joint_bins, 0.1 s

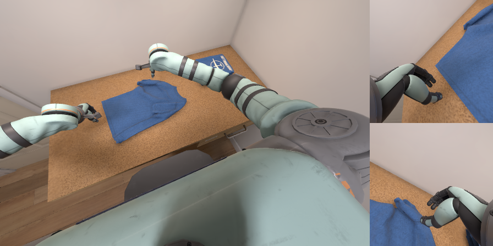R joints 55 27 -45 83 45 -84 95, 614 -74 926, 13 21 -97, 97 -21 9, 28, tips 12 19 105, 18 60 105, 3 60 105. L joints 57 66 -74 115 52 -75 106, 483 240 884, 1 0 -100, -99 -11 -1, 25, tips 13 -20 105, 18 -58 105, 3 -58 106. Torso joints 289. Base. Camera 94 -24 1395, 38 -19 -91, -38 -92 3

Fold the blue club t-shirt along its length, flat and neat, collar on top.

125 136 127 141 134 121 133 89 128 128 128 128 128 128 128 128 128 126 130 128 136 127 123 134 83 128 128 128 128 128 128 128 128 128 128 128 128 128
